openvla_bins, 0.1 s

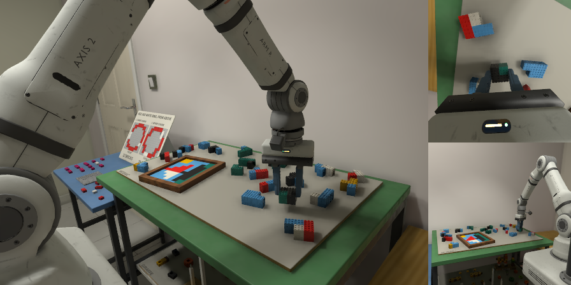R 177 114 651, 8 96 28, -92 -3 39, 37. Base. Camera 363, -8 -96 -27

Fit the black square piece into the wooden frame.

121 120 135 126 107 122 63 128 128 128
